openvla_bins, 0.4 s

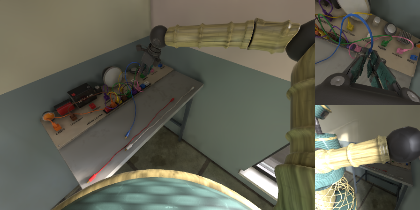R -72 -195 746, -35 39 85, 57 -63 53, 11. Base. Camera 566, 0 -68 -73

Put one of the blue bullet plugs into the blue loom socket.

121 148 154 135 126 160 0 128 128 128
